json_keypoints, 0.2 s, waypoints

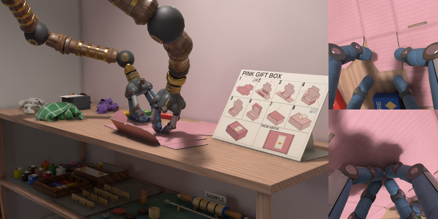R 664 -13 22, -1 40 -91, -1 91 40, 10, tips 0 -13 176, 17 0 179, 0 17 179, -17 0 179. L 728 192 40, 22 -38 -90, -86 -51 1, 60, tips 0 39 178, 40 0 179, 0 -40 179, -40 0 179. Base. Camera -323 -1514 373, 55 82 -15, 83 -55 0
{"right": {"points": [664.7, -61.5, 131.5, 664.3, -26.7, 15.7, 663.9, 0.8, 27.8], "thumb": [0.0, -13.1, 175.9], "index": [17.0, 0.3, 179.0], "middle": [0.0, 16.6, 178.6], "ring": [-16.8, -0.1, 178.6]}, "left": {"points": [702.5, 237.5, 148.1, 694.2, 171.2, 40.7, 762.8, 211.9, 39.9], "thumb": [0.0, 39.4, 178.4], "index": [39.8, -0.2, 178.7], "middle": [0.0, -39.9, 178.7], "ring": [-39.8, 0.0, 178.7]}, "base": [0.0, 0.0, 0.000]}

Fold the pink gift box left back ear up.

{"right": {"points": [662.1, -59.4, 113.6, 662.0, -40.4, -9.3, 661.2, 19.5, 17.4], "thumb": [0.0, -48.1, 188.9], "index": [19.9, -2.1, 179.8], "middle": [0.0, 16.6, 179.5], "ring": [-16.6, 0.0, 179.2]}, "left": {"points": [701.8, 236.6, 143.7, 694.3, 170.9, 36.0, 762.8, 211.5, 35.9], "thumb": [0.0, 39.5, 178.4], "index": [39.9, -0.2, 178.1], "middle": [0.0, -39.3, 178.6], "ring": [-39.4, 0.0, 178.6]}, "base": [0.1, 0.0, 0.000]}
